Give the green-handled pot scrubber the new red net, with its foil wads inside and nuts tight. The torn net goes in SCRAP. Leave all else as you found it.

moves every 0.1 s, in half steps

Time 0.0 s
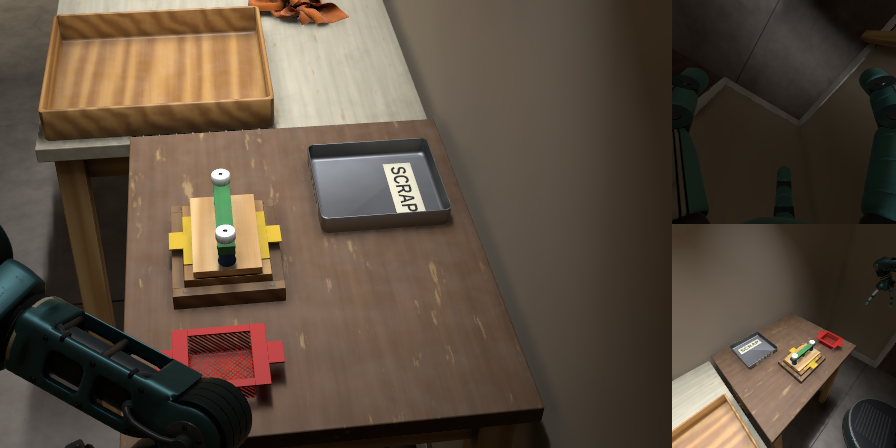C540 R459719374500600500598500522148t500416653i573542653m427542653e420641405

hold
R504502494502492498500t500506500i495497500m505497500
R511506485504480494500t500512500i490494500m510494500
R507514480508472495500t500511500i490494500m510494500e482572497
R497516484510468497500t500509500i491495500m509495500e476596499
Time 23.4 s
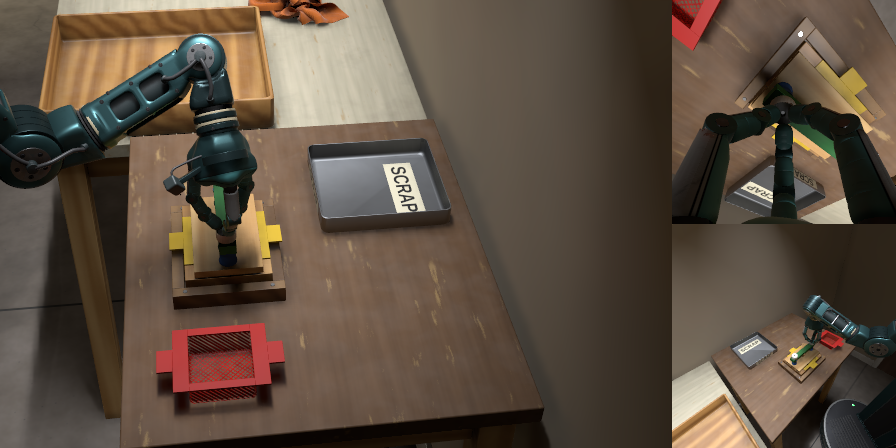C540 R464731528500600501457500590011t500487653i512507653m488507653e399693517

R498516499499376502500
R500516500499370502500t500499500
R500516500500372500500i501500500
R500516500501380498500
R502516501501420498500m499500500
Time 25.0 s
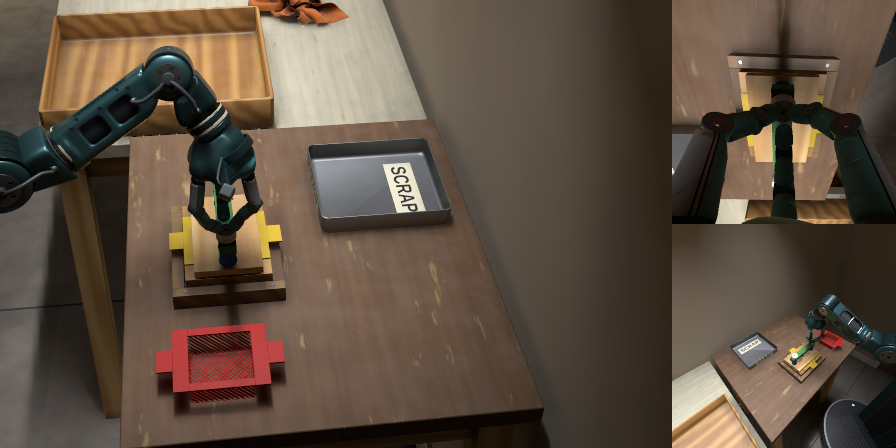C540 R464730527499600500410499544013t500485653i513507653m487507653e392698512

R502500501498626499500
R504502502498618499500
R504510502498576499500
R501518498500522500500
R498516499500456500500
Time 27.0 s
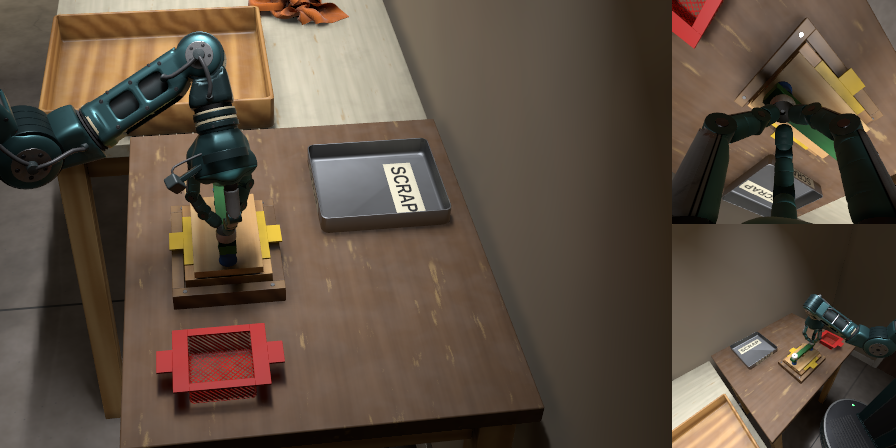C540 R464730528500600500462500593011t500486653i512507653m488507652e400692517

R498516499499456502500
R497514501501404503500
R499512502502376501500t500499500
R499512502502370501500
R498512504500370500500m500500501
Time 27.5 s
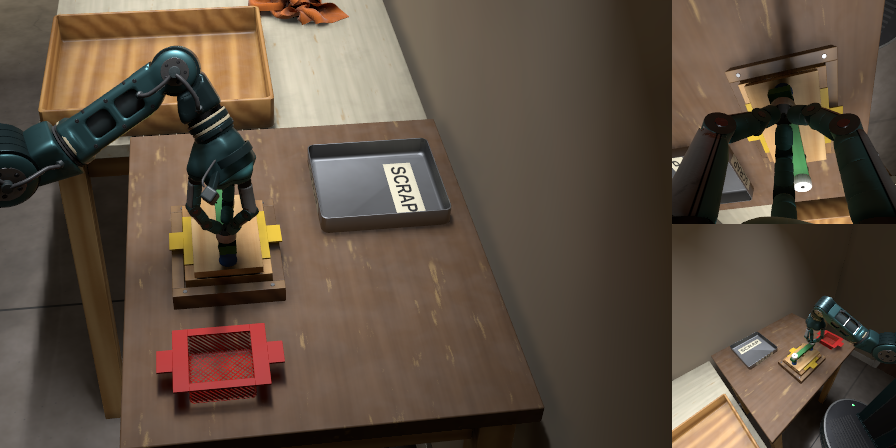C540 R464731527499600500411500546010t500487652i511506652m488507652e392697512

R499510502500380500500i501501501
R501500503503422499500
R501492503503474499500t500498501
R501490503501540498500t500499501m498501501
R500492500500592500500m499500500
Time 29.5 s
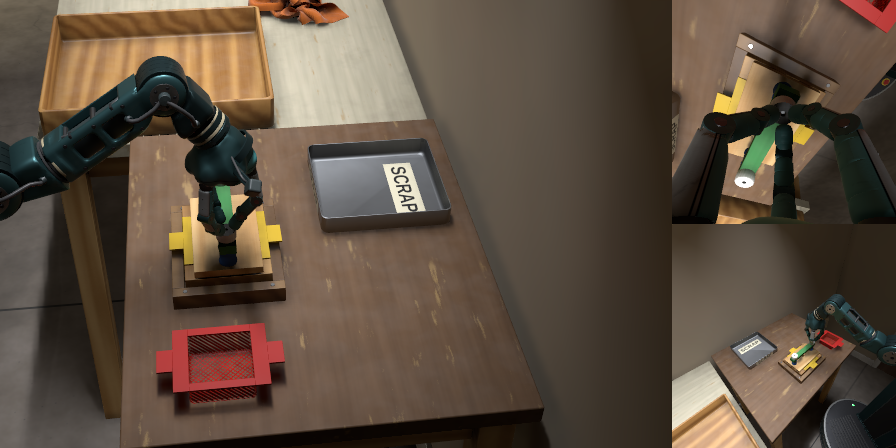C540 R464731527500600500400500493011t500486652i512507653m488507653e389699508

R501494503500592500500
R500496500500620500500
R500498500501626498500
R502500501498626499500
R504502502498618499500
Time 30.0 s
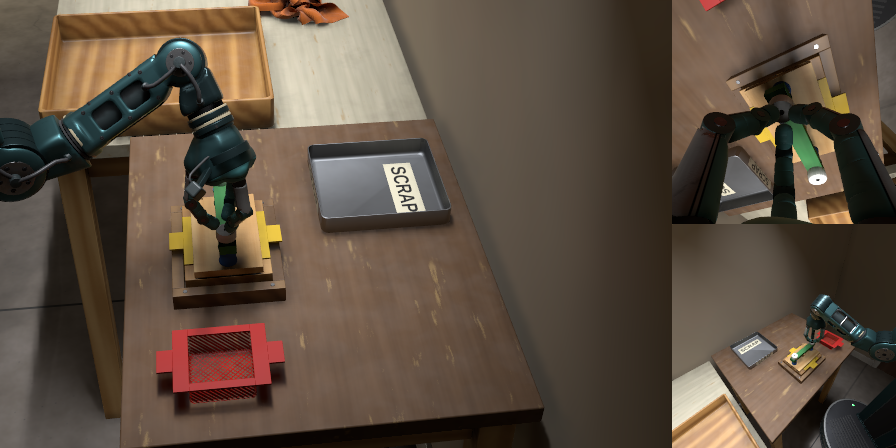C540 R464730527500600501438499578012t500486652i512507653m488507653e397695515

R504510502498576499500
R502518501500522500500
R498516499499456502500
R498512499502404501500
R498512499500378500500
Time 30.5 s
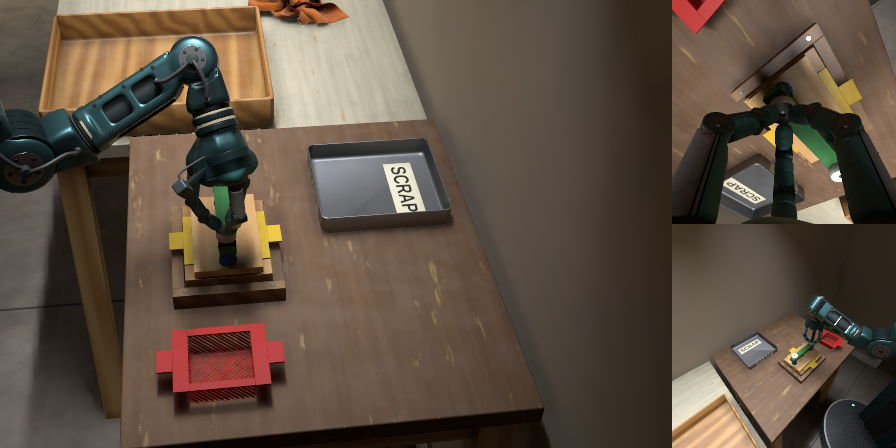C540 R464731528500600500440500580011t500486652i512507652m488507652e397694516

R498512499500372500500
R500512500500372500500
R500510500500378500500
R502500501501420498500t500501501
R502492501501474498500
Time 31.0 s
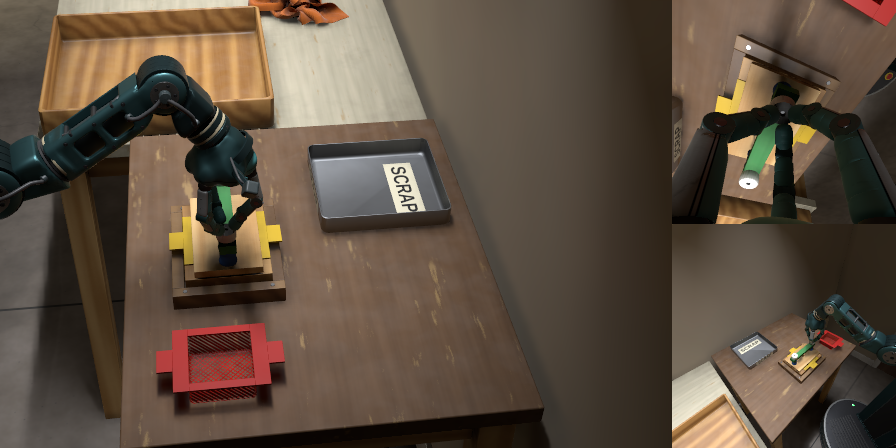C540 R464731527499600500400499494011t500486652i512507652m488507652e389699508

R502490501501540498500
R501492503500592500500
R499496502500620500500t500499500
R501498503500626500500
R502500501498626499500
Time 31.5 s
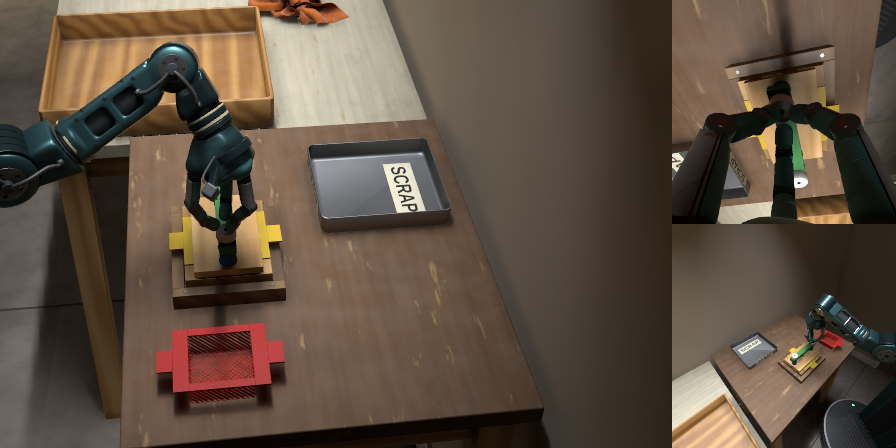C540 R464730528499600501422499563011t500486653i512507653m488507653e394696514

R504502500498616499500
R503510499498576499500
R500518500500522500500
R497516501500456500500
R497512501502404501500
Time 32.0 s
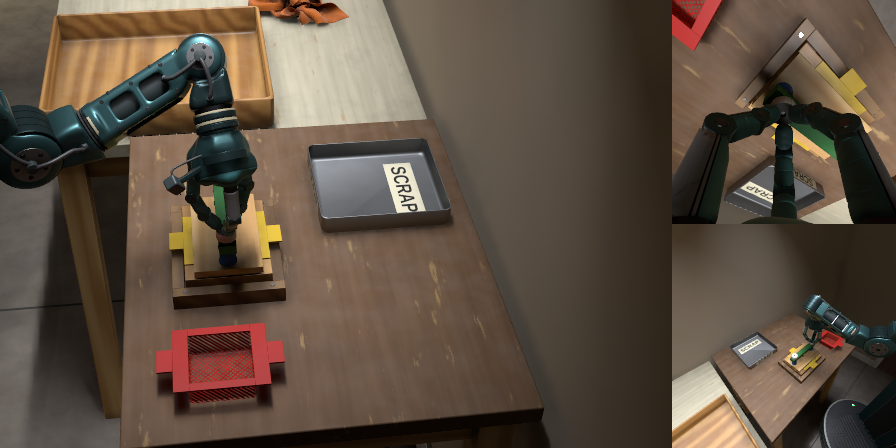C540 R464731527500600500457500590011t500486653i512507653m488507653e399693517

R499512502499378502500
R501512503499372502500
R501512503500370500500
R501512503503378499500
R501512503503420499500
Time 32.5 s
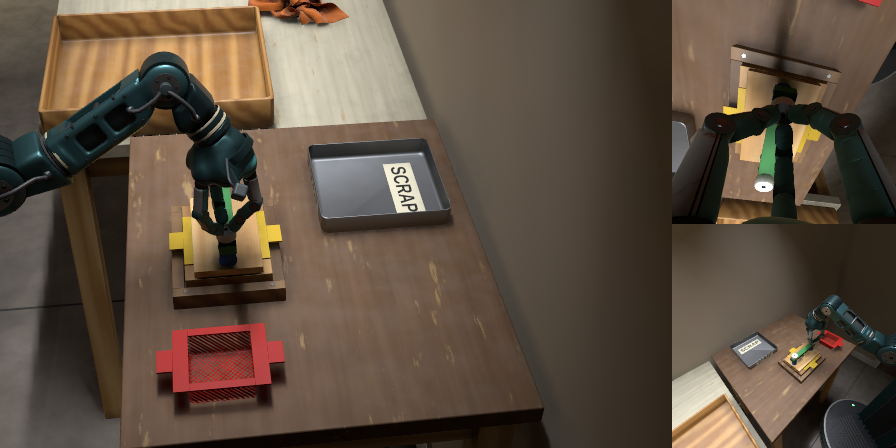C540 R464731527500600499400500506011t500487652i512507653m488507652e389699509

hold
hold
Rt500499500
R501510503
R501500503
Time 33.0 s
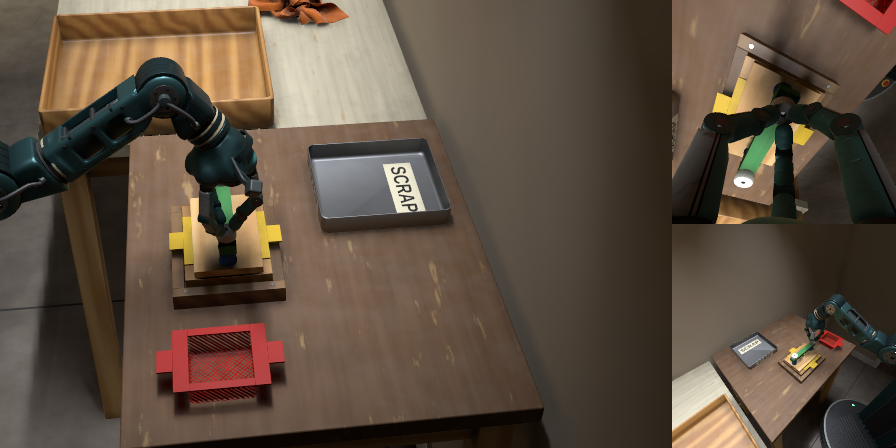C540 R464731527500600500400500492011t500486652i512507652m488507652e389699508

R501490503500506500500
R501488503500546500500
R501492503500592500500
R499498502500620500500
R501498503499626497500
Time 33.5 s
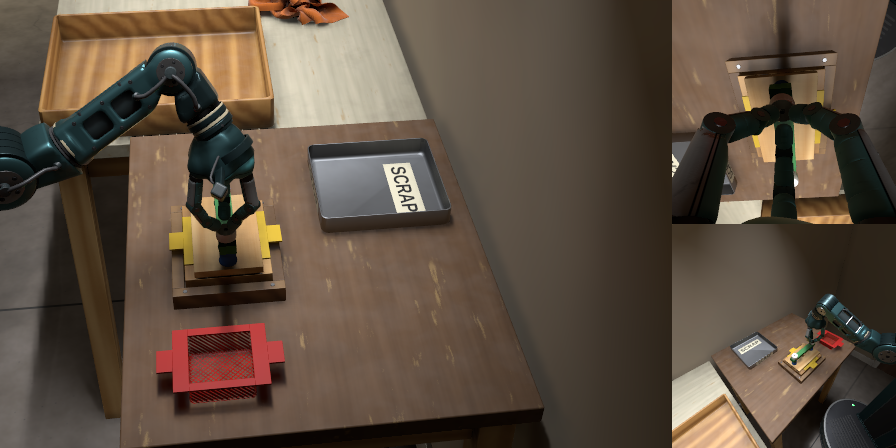C540 R464730527499600501416499554012t500486652i512507653m488507653e392697512

R502500501498626499500
R504502502498616499500
R503510499498576499500
R501518498500524500500
R498514499502456501500
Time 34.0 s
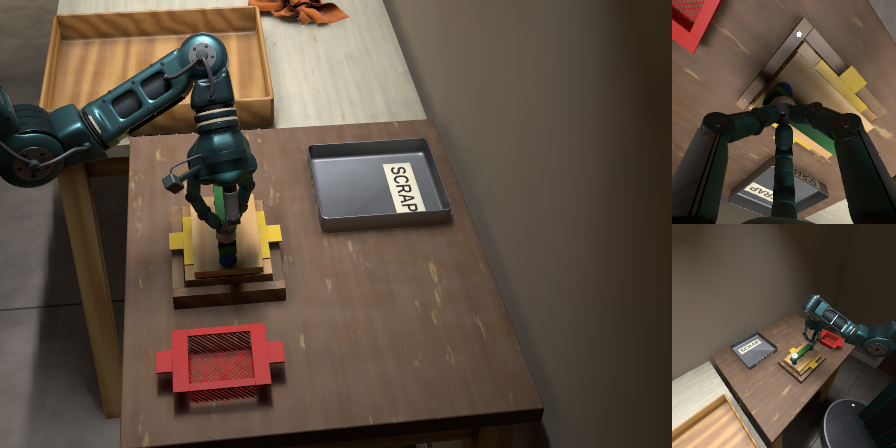C540 R464731528500600500464500593011t500486652i512507652m488507652e401692518

R498510499502404501500
R500510500500376500500
R500510500500372500500t500501500
R500510500500370500500
R502508501501380498500
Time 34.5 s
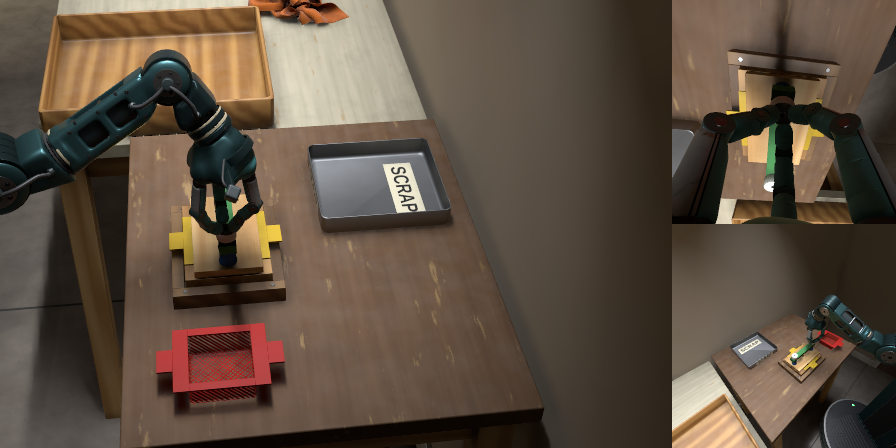C540 R464731527499600500401499515011t500486652i512507652m488507652e391698510

R502498501501420498500t500500501
R501490503501474498500
R503488503501540498500
R502494501500592500500
R500498500500620500500
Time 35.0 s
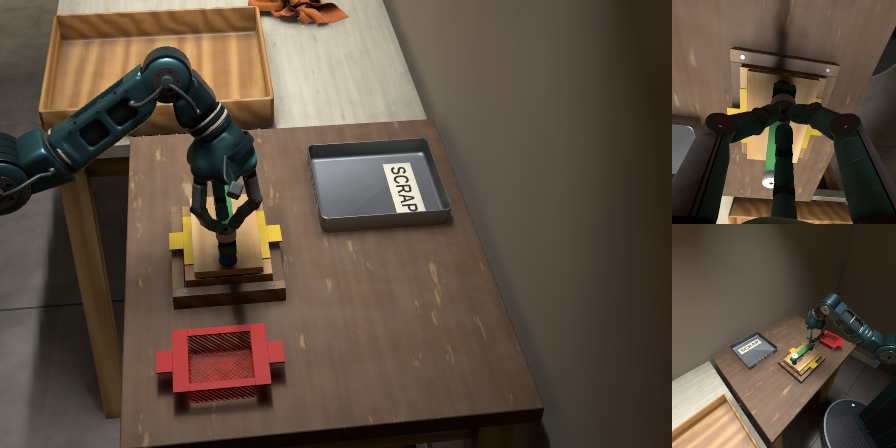C540 R464730527499600500406499533011t500486653i512507653m488507653e391698510

R499498502498626499500
R501498503498626499500
R504502502498616499500
R504510500498576499500
R501518498500522500500
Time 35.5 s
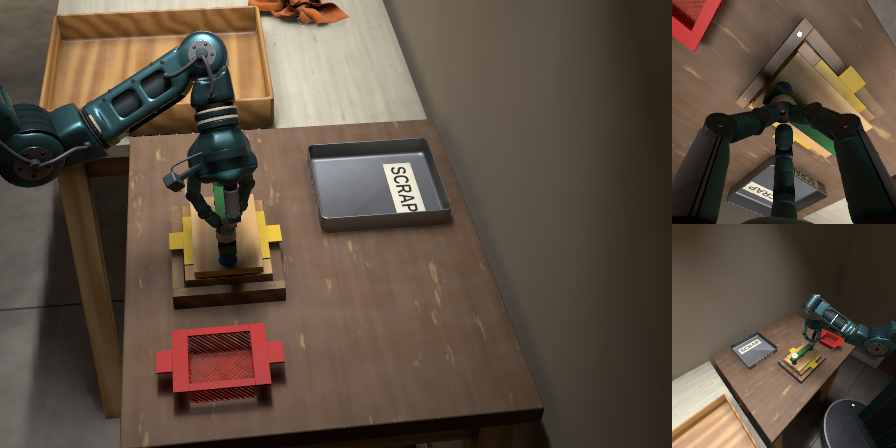C540 R464731528500600500467500594011t500486653i512507653m488507653e401692518

R498514499502456501500
R497510501502404501500
R497510501500378500500t500499500
R499510502500372500500
R499510502500372500500t500499500
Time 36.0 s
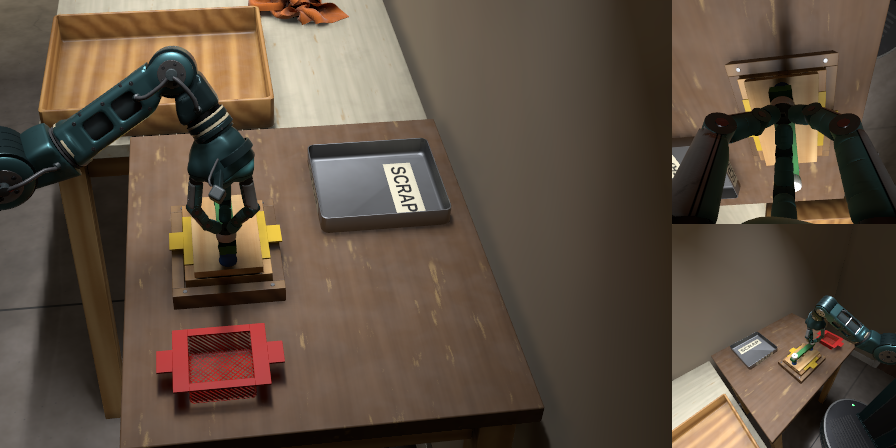C540 R464731527499600500411499546010t500487652i512507652m488507652e392697512

R501508503503380499500
R502498501503420499500
R502490501501474498500
R504488502501540498500
R501494503500592500500
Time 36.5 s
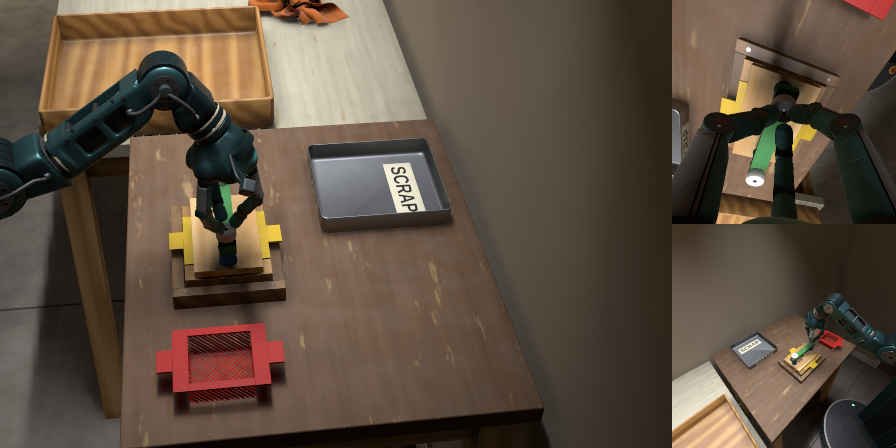C540 R464729527499600500401499513011t500486652i512507653m488507653e390699509

R499498502500620500500
R499498502498626499500
R502498501498626499500
R504500502498618499500
R504510502498576499500
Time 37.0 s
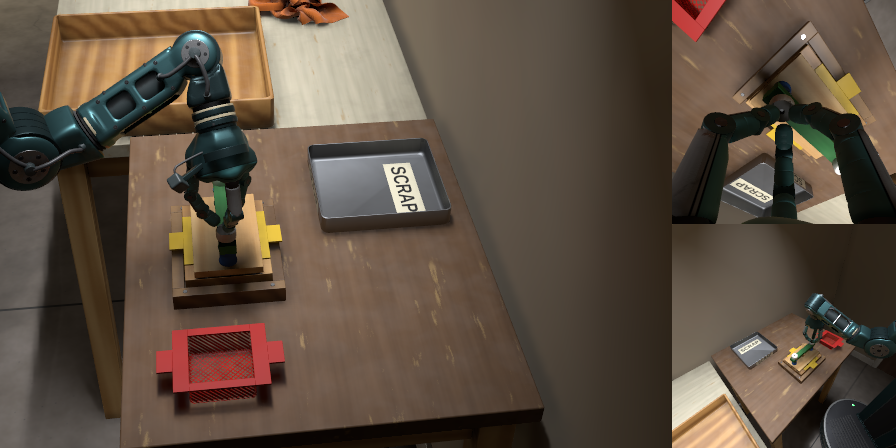C540 R464730528500600500463500593011t500486652i512507653m488507653e399693517

R500518500500522500500
R498516499502456501500
R498510499502404501500
R498510499500378500500
R500510500500372500500
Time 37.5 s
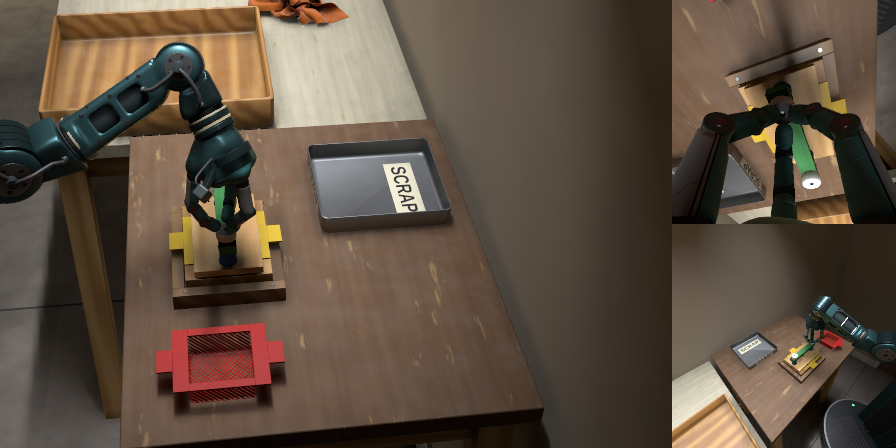C540 R464731528499600500424499565011t500486652i512507652m488507652e394696514

R500510500500370500500
R502508501501378498500
R502498501501422498500
R504490502501476498500t500500501
R504488502501540498500
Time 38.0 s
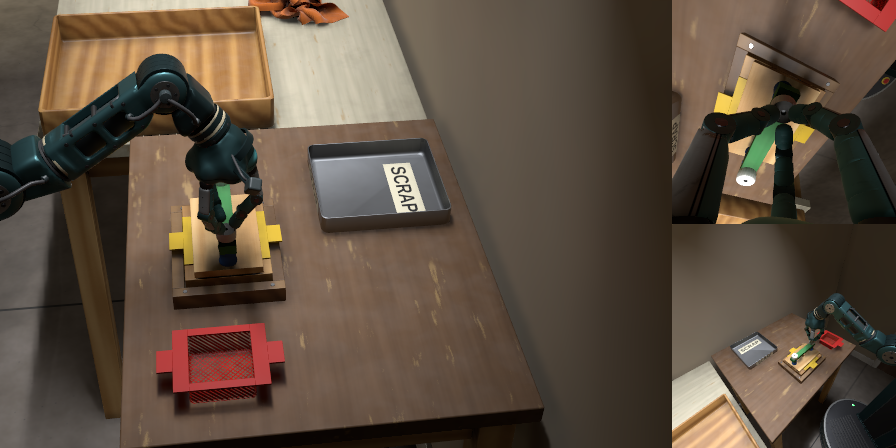C540 R464730527499600500400499496011t500486653i512507653m488507653e389699508

R502492501500592500500
R497498501500620500500
R499498502501626498500
R502500501498626499500
R504502500498618499500
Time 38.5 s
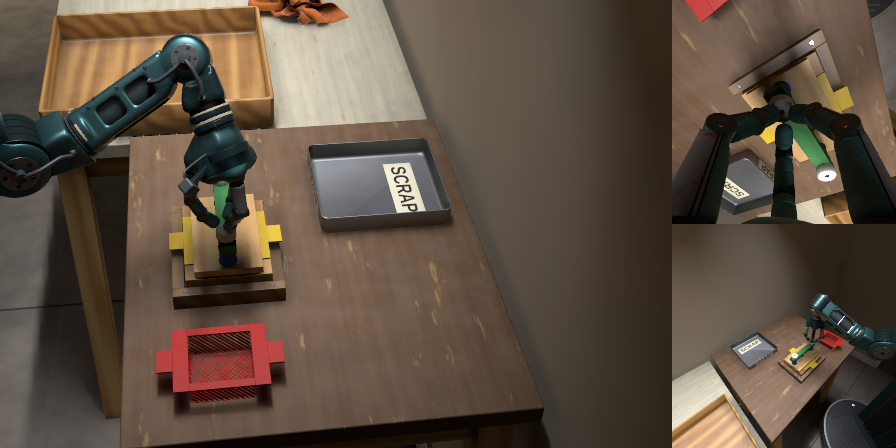C540 R464729527500600500447500585011t500486653i512507653m488507653e397695515

R504510502498576499500
R500518500500522500500
R498514499501454503500
R498510499502404501500
R497510501500378500500t500499500
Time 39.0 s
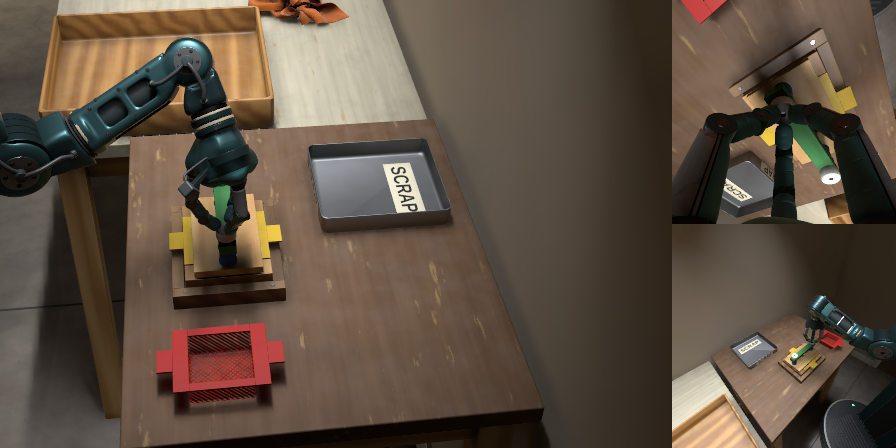C540 R464731527500600500440499580010t500487653i512507653m488507653e397694516

R499510502500372500500
R499510502500370500500
R501508503500378500500
R501498503501420498500
R502488501503474499500t500498500
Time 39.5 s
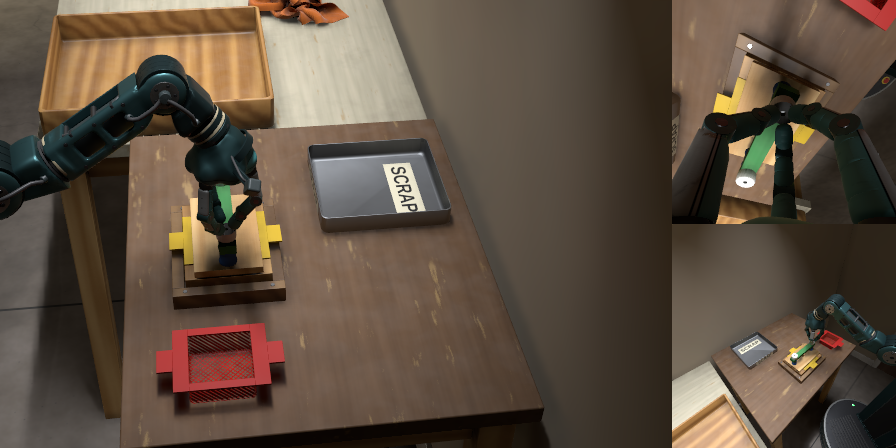C540 R464730527499600499400499492011t500486652i512507653m488507652e389699508

R502488501503542499500t500499500
R502494501500594500500
R499498502498618499500t500501500
R501498503498624499500
R502500501500626500500
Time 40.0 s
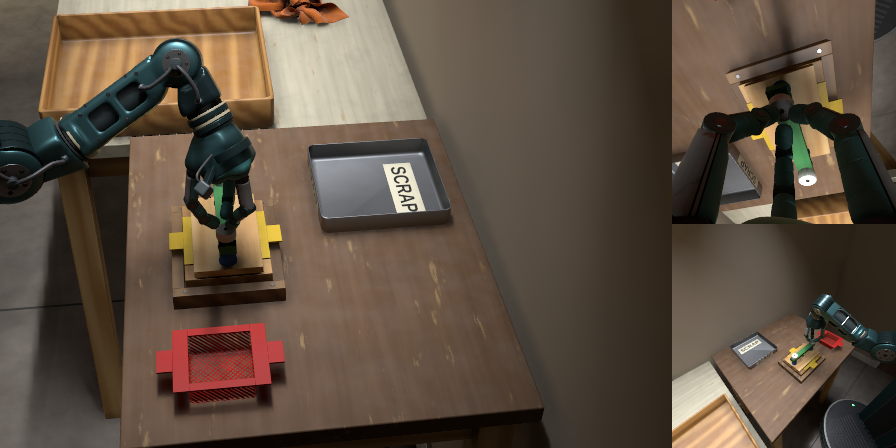C540 R464729528499600500429499571011t500486652i512507653m488507653e394696514

R504502502500618500500
R502510501498578499500
R500516500498522499500
R498514499500456500500
R498510499502404501500
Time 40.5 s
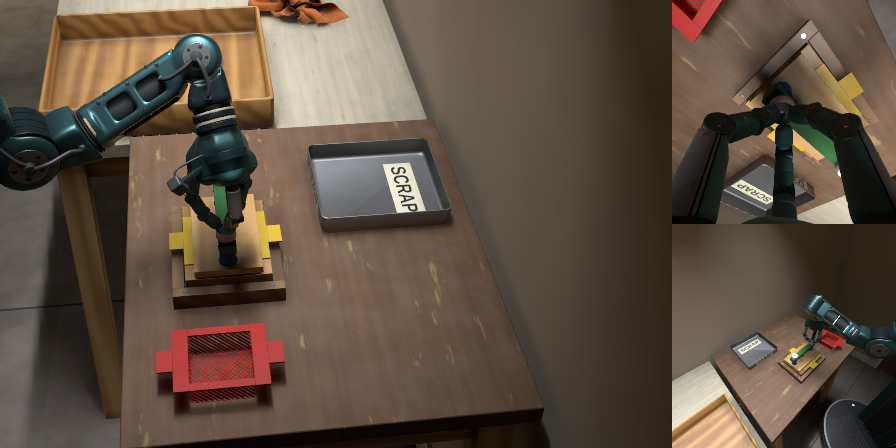C540 R464731528500600500449500586011t500486652i512507652m488507652e399693517

R501510498500378500500
R501508498500372500500
R500508500500372500500
R502508501501378498500
R502508501502420496500t500499501
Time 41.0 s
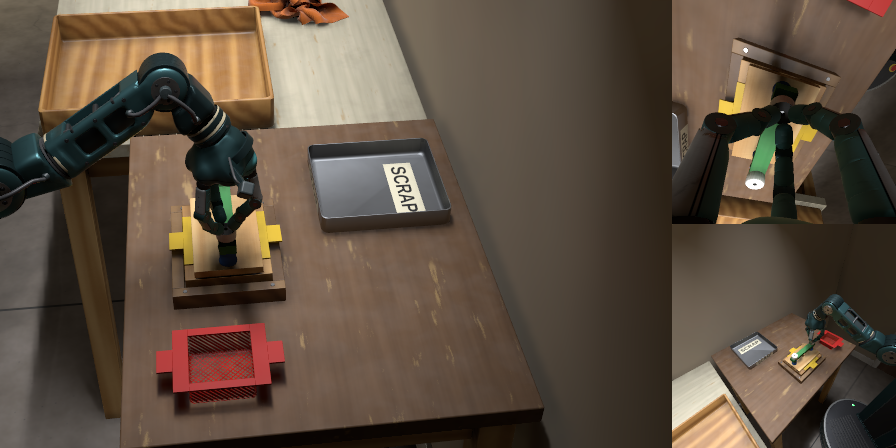C540 R464731527499600500400499505010t500487652i512507652m489506652e390699509

R504508502502466496500
hold
Rt500498501m498501501
R504506502
R504498502
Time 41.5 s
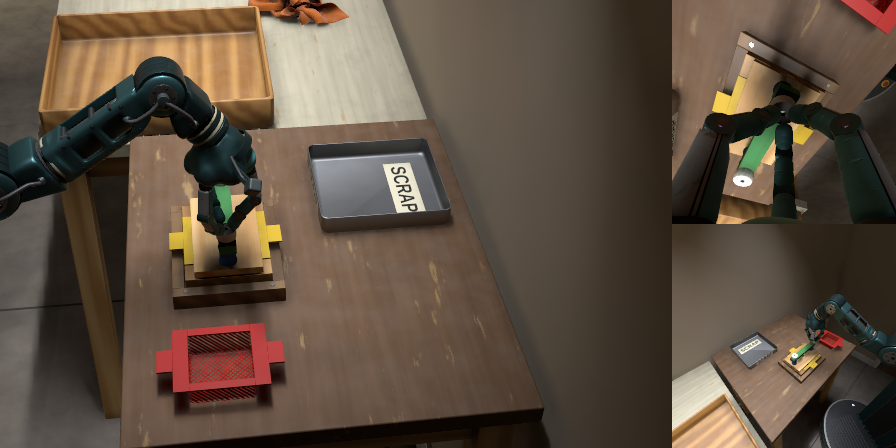C540 R464731527500600500400500491010t500487652i512507652m488507652e389699508

R504488502500506500500
R504488502500548500500
R500492500500594500500t500500499m501500500
R497498501500620500500
R501498503500624500500t500501500
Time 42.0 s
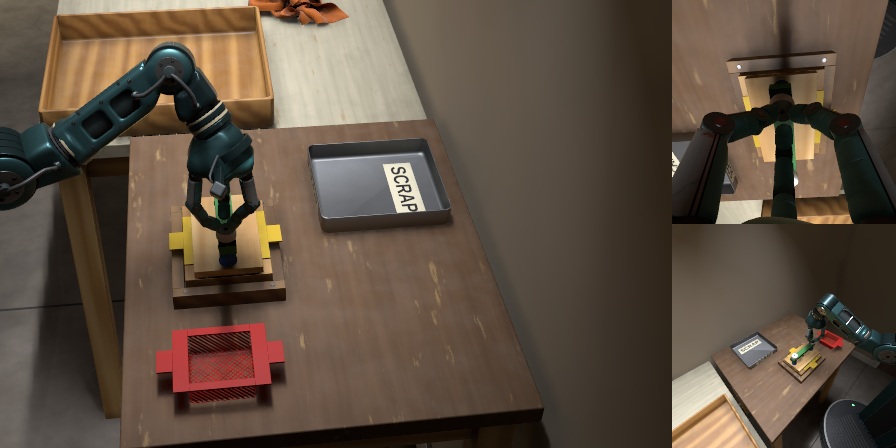C540 R464729527499600500416499554012t500486652i512507653m488507653e392697512

R504500502498626499500
R504502500498618499500
R502510501498576499500
R500518500500522500500
R498516499500456500500
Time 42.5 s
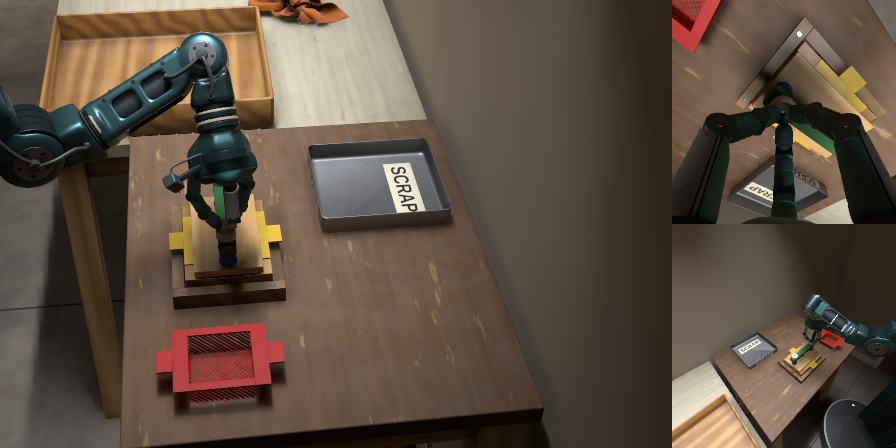C540 R464731528500600500463500593011t500487653i512507653m488507653e401692518

R498510499502404501500
R498510499499378502500i499500500
R500510500500372500500
R500510500500372500500t500499500
R500508500501380498500m499500500
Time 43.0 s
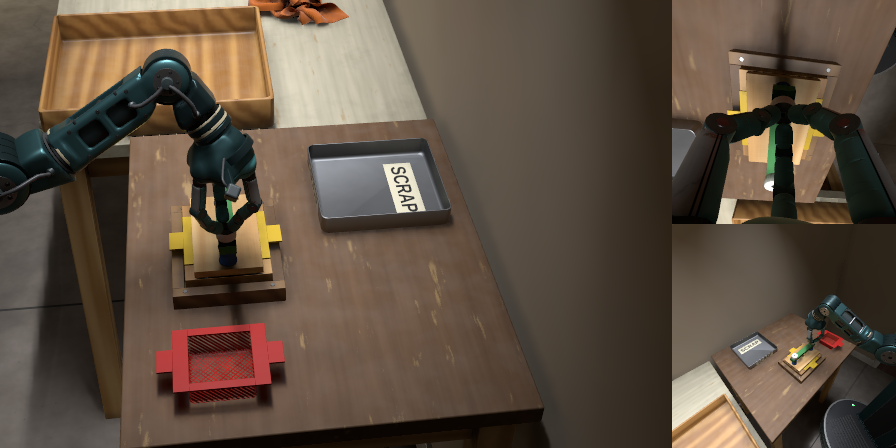C540 R464731527499600500401499515010t500487652i512507653m489507652e391698510

R502498501501420498500
R502488501501474498500
R504488502500542500500
R501494503500592500500
R499498502500618500500
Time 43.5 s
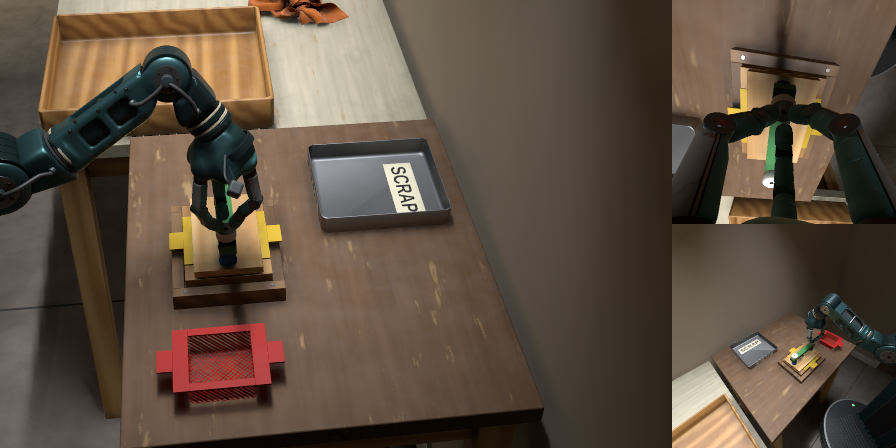C540 R464729527499600500406499533011t500486652i512507653m488507653e391698510

R499498502501626498500
R502498501498626499500
R502502501498618499500
R502510501498576499500
R503518499500522500500
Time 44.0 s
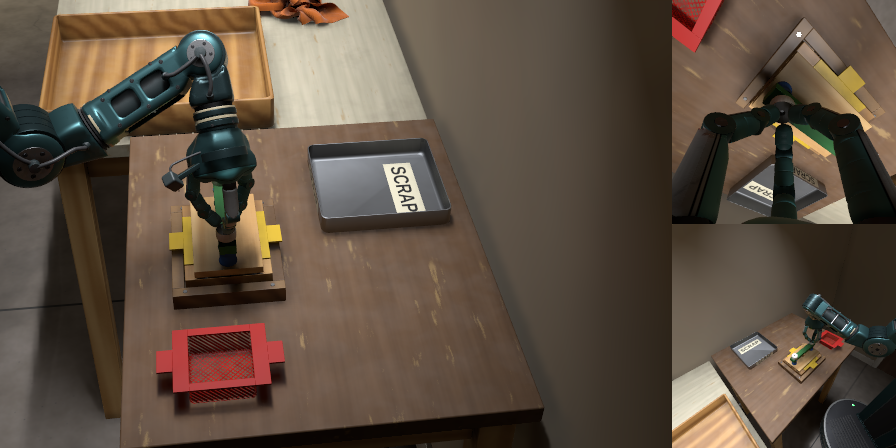C540 R464731528500600500467500594011t500486652i512507653m488507653e400692518

R500516500502456501500
R498510499502406501500
R498510499500378500500
R500510500500372500500
R502508501500370500500i501501500
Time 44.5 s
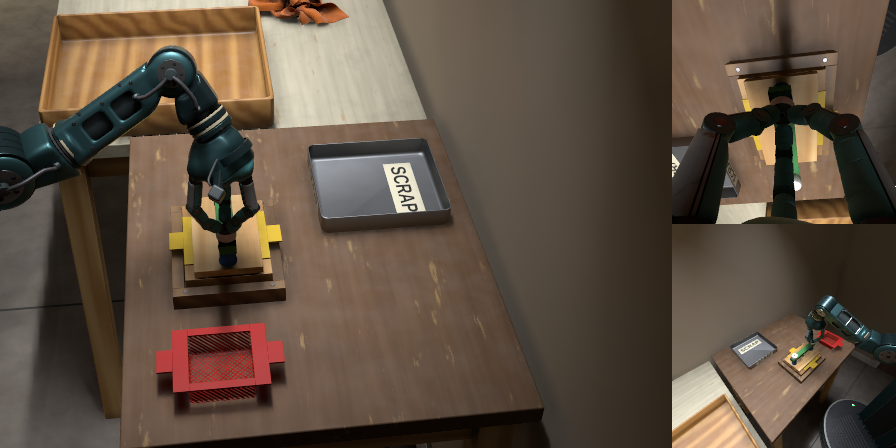C540 R464731527499600500407499536010t500487652i511506652m488507652e392697512

R502506501501378498500
R503498503501422498500
R501488503501476498500t500499501
R501486503500540500500
R500492500500592500500
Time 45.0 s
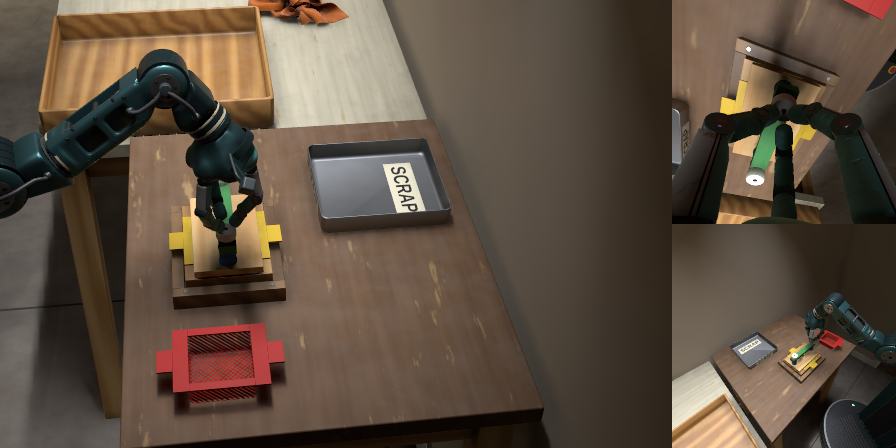C540 R464729528499600500401499512011t500486653i512507652m488507652e390699509

R500498500500620500500
R502500501501626498500
R502500501498626499500
R502500501498618499500
R502510501498576499500
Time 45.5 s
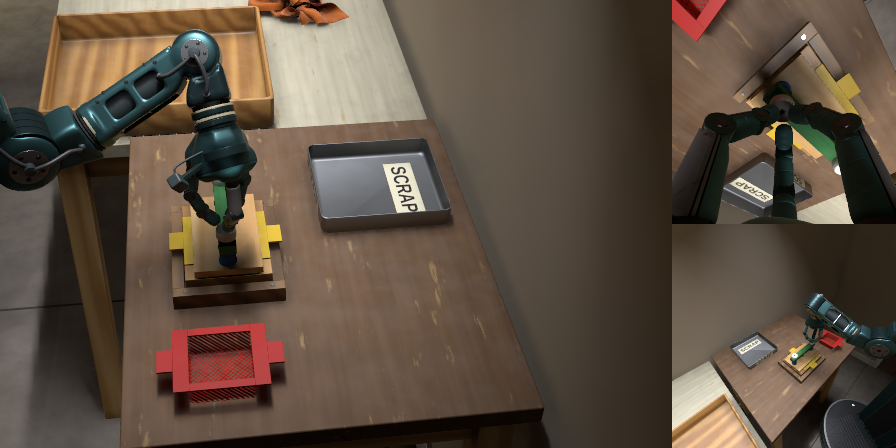C540 R464729527500600500462500593011t500486653i512507652m488507652e399693517

R502518501500522500500
R500516500500456500500
R497510501502404501500
R499508502501378503500t500499500
R499508502499372502500
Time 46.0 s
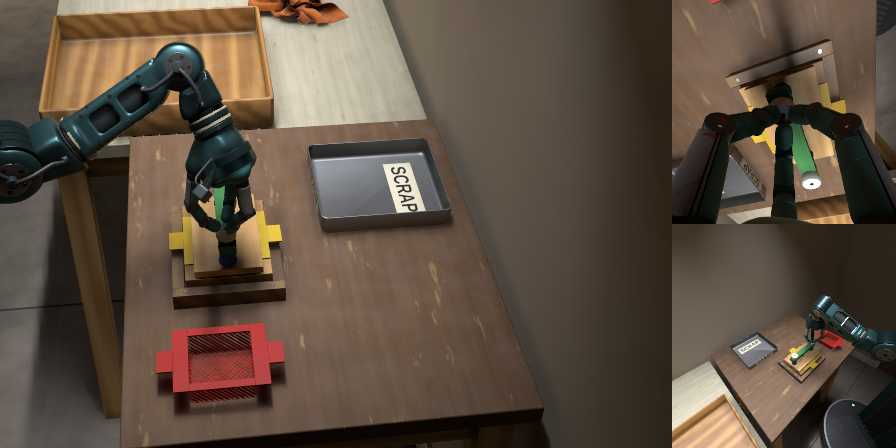C540 R464731527499600500417499556010t500487652i512507652m488507652e395696514

R501508503500370500500
R501506503503378499500t500499501
R501496503503420499500
R501488503501474498500t500498501
R502488501501542498500
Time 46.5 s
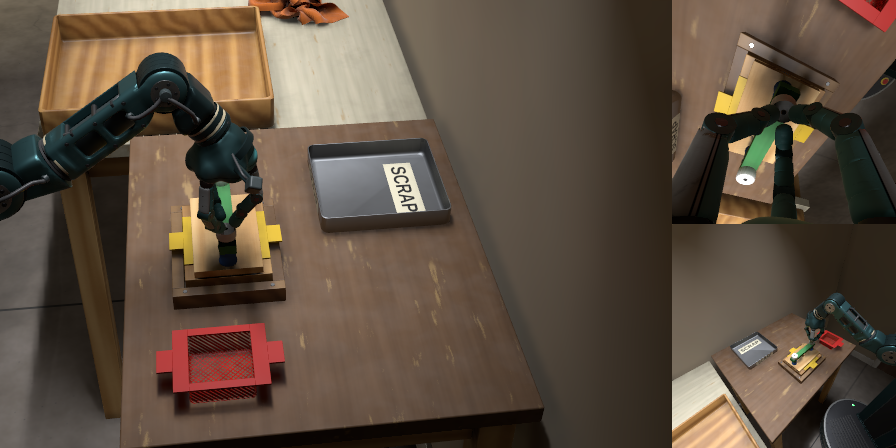C540 R464729527499600499400499496012t500486653i512507652m488507652e389699508

R500492500501594498500t500500499
R499498502500620500500t500501500
R501498503500626500500
R502500501500626500500
R504500500498616499500
